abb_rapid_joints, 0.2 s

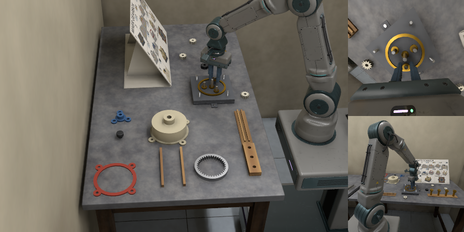R joints 27 14 -4 116 1 50 -93, 417 -217 52, 0 0 -100, 87 -50 0, 20. Torso joints 410. Base. Camera 657 1277 1161, -4 -75 -66, -100 5 0
MoveAbsJ [27.3,13.6,-4.5,116.3,1.2,50.1,-92.6], vmax, fine, tool0;
g_MoveTo 20.0;
Set_torso [410.0];
Set_base [0.0,0.0,0.0];

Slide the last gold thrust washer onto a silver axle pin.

MoveAbsJ [27.3,14.1,-4.4,116.7,1.2,49.3,-92.7], vmax, fine, tool0;
g_MoveTo 17.2;
